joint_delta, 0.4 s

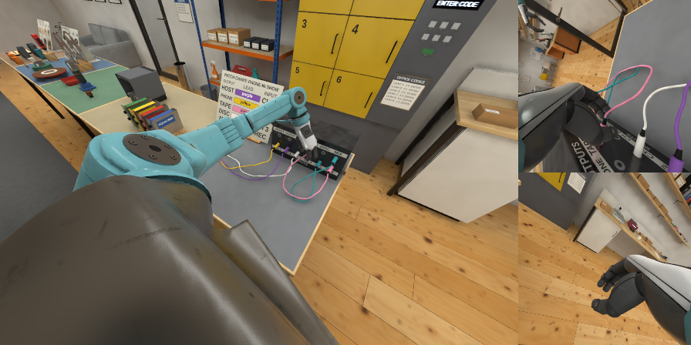R joints 107 90 -98 122 72 -63 36, 428 -402 1123, 0 0 -100, 100 0 0, 24, tips 15 27 124, 23 66 125, 7 67 125. L joints 51 44 -29 63 81 -87 -102, 543 383 978, 32 11 -94, 11 98 16, 27, tips 15 -26 124, 24 -68 125, 7 -68 125. Torso joints 395. Base. Head 55 48. Camera 87 64 1449, 39 54 -75, 82 -58 0

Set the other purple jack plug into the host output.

R500500500500500500500501t500500500i500500500m500500500 L500501500502501499502497t500499500i500501501m499502500 B500500500 E500500
